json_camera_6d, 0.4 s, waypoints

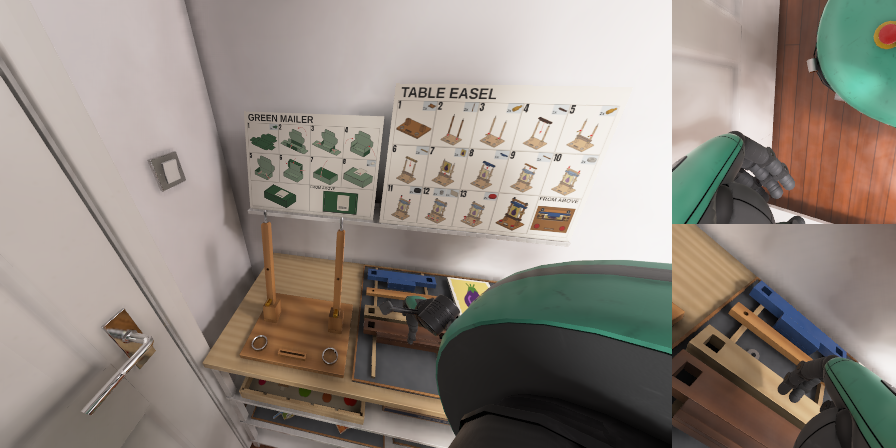R 210 292 646, 0 85 53, 17 -52 83, 70, tips 15 4 125, 24 89 125, 7 90 125, -10 40 66, -22 38 59. L -301 980 254, 26 95 -16, 51 -28 -81, 25, tips 15 -27 124, 21 -67 126, 4 -66 125, -12 -68 122, -27 -70 109. Base. Head -36 31. Camera 1451, 1 -85 -53
{"right": {"position": [0.210, 0.292, 0.646], "rotation": [-0.985, -0.094, 0.146, 0.174, -0.525, 0.833], "gripper": 0.070, "thumb": [0.015, 0.004, 0.125], "index": [0.024, 0.089, 0.125], "middle": [0.007, 0.090, 0.125], "ring": [-0.010, 0.040, 0.066], "little": [-0.022, 0.038, 0.059]}, "left": {"position": [-0.301, 0.980, 0.254], "rotation": [0.819, -0.124, 0.561, 0.514, -0.277, -0.812], "gripper": 0.025, "thumb": [0.015, -0.027, 0.124], "index": [0.021, -0.067, 0.126], "middle": [0.004, -0.066, 0.125], "ring": [-0.012, -0.068, 0.122], "little": [-0.027, -0.070, 0.109]}, "base": [0.000, 0.000, 0.000], "head": [-0.627, 0.542]}

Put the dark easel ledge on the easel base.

{"right": {"position": [0.209, 0.326, 0.657], "rotation": [-0.985, -0.094, 0.146, 0.174, -0.525, 0.833], "gripper": 0.070, "thumb": [0.015, 0.004, 0.125], "index": [0.024, 0.089, 0.125], "middle": [0.006, 0.090, 0.126], "ring": [-0.010, 0.040, 0.065], "little": [-0.021, 0.039, 0.059]}, "left": {"position": [-0.301, 0.980, 0.253], "rotation": [0.819, -0.124, 0.561, 0.514, -0.277, -0.812], "gripper": 0.025, "thumb": [0.015, -0.026, 0.124], "index": [0.021, -0.067, 0.125], "middle": [0.004, -0.066, 0.125], "ring": [-0.012, -0.068, 0.122], "little": [-0.027, -0.070, 0.109]}, "base": [0.000, 0.000, 0.000], "head": [-0.625, 0.542]}
